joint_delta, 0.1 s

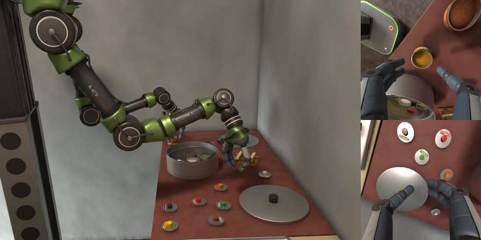R joints 0 23 86 -36 -91 -118, 629 -283 953, 1 0 -100, -38 92 0, 27, tips 0 -23 145, 12 22 147, -12 21 147. L joints 4 2 102 -8 -69 -158, 529 252 878, -4 -12 -99, 91 40 -9, 65, tips 0 42 145, 12 -40 147, -12 -40 147. Torso joints 691. Base. Camera 196 -1204 1448, 23 92 -30, 97 -26 -3

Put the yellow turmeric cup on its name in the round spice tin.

R500500500500500500501t500500500i500500500m500500500 L501497490497514501500t500500500i500500500m500500500 B500500500
